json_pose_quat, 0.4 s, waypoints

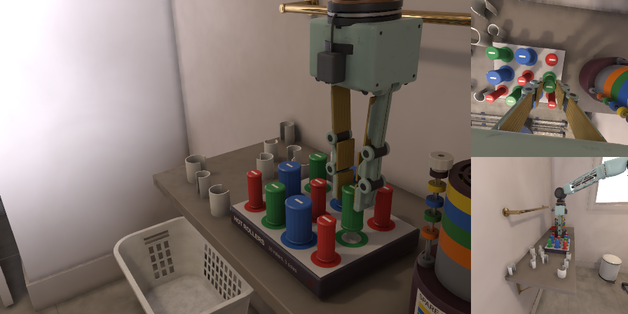R 1050 -351 131, 0 0 -100, -3 -100 0, 33. Camera 635 -748 439, 44 80 -41, 86 -51 -7
{"arm": {"position": [1.050, -0.351, 0.131], "rotation": [0.002, -1.000, 0.013, 0.001], "gripper": 0.033}}

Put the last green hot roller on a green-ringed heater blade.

{"arm": {"position": [1.050, -0.351, 0.107], "gripper": 0.000}}
